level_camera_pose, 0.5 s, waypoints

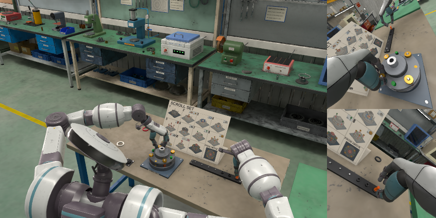R 405 1024 1122, 0 100 0, 51 0 86, 28, tips 21 34 153, 33 82 154, 9 82 154. L -28 1015 1329, 0 100 0, -100 0 -3, 11, tips 27 -43 152, 34 -76 154, 7 -72 153. Base. Camera 1104, 0 50 87, 100 0 0
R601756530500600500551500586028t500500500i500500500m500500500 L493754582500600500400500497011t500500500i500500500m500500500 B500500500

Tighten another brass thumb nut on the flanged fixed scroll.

R601756530500600500550500587028 L493753582500600500402500480015t500502500i500498500m500498500
